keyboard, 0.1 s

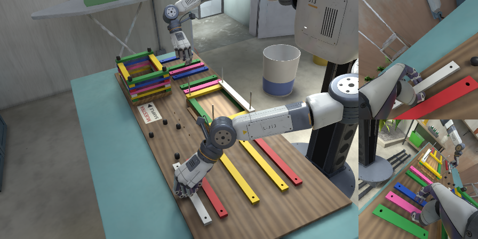R -38 691 1306, 0 100 0, 38 0 -93, 29, tips 15 25 124, 23 69 125, 6 69 125, -10 41 66, -21 39 60. L -42 730 571, 0 100 0, 92 0 38, 25, tips 15 -26 124, 24 -66 125, 6 -66 125, -10 -40 66, -21 -39 60. Base. Camera 756, -6 63 78, 99 10 0

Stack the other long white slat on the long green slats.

L> r9 w3 x18 thumb 0 -1 0
